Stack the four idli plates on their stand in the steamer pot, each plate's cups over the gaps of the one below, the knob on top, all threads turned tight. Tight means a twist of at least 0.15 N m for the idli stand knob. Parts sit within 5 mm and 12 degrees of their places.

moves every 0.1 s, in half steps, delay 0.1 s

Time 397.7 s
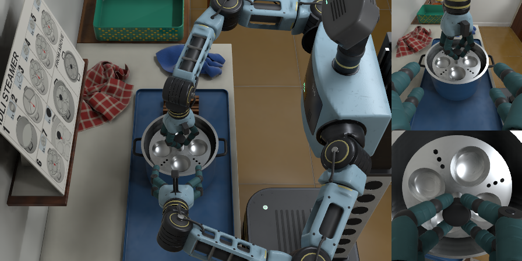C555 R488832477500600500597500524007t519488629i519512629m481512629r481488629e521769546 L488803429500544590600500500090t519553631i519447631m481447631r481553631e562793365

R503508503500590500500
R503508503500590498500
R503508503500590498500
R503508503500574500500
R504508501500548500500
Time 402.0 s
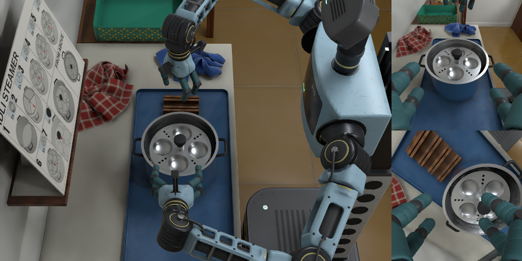C555 R488801502500600500567500425059t519462631i519538631m481538631r481462631e528755567 L488803429500544590600500500090t519553631i519447631m481447631r481553631e562793365

hold
hold
hold
hold
hold
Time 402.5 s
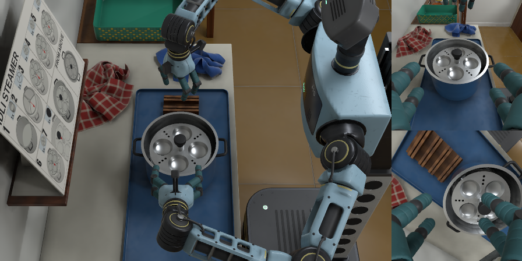C555 R488801502500600500567500425059t519462631i519538631m481538631r481462631e528755567 L488803429500544590600500500090t519553631i519447631m481447631r481553631e562793365

hold
hold
hold
hold
hold
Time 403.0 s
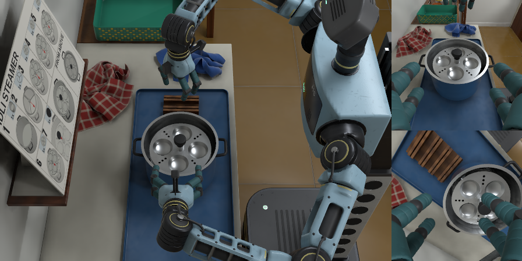C555 R488801502500600500567500425059t519462631i519538631m481538631r481462631e528755567 L488803429500544590600500500090t519553631i519447631m481447631r481553631e562793365

done
